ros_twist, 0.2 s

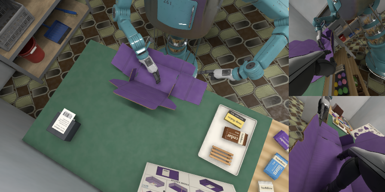R 391 -17 866, 2 2 -100, 54 84 3, 96, tips 15 -13 122, 22 106 124, 4 110 125. L 290 318 859, 3 -11 -99, -25 96 -12, 0, tips 26 -84 87, 27 -144 97, 6 -40 64. Base. Camera 790 201 1847, -25 -20 -95, -41 91 -8

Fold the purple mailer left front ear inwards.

right_twist: {linear: {x: 0.000, y: 0.000, z: 0.000}, angular: {x: 0.00, y: 0.00, z: 0.00}}
right_gripper: {position: 0.089}
right_thumb: {thumb_x: 0.000, thumb_y: -0.007, thumb_z: -0.002}
right_index: {index_x: 0.000, index_y: 0.000, index_z: 0.000}
right_middle: {middle_x: 0.000, middle_y: -0.007, middle_z: -0.005}
left_twist: {linear: {x: -0.104, y: -0.090, z: -0.009}, angular: {x: 0.10, y: 0.02, z: 0.19}}
left_gripper: {position: 0.000}
left_thumb: {thumb_x: 0.000, thumb_y: 0.000, thumb_z: 0.000}
left_index: {index_x: 0.000, index_y: 0.000, index_z: 0.000}
left_middle: {middle_x: 0.000, middle_y: 0.000, middle_z: 0.000}
cmd_vel: {linear: {x: 0.000, y: 0.000}, angular: {z: 0.00}}
